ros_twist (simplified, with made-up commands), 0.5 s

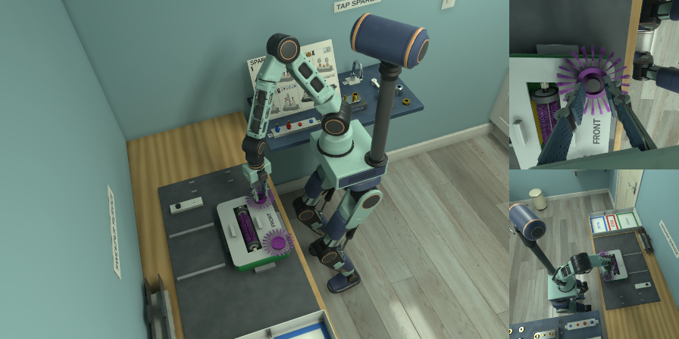R 378 46 105, 1 0 -100, -96 -27 -1, 32. Base. Camera 594 1131 1490, -13 -66 -74, -95 30 -10

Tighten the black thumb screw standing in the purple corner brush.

twist: {linear: {x: -0.001, y: 0.001, z: -0.003}, angular: {x: 0.00, y: 0.00, z: 2.24}}
gripper: {position: 0.032}
cmd_vel: {linear: {x: 0.000, y: 0.000}, angular: {z: 0.000}}
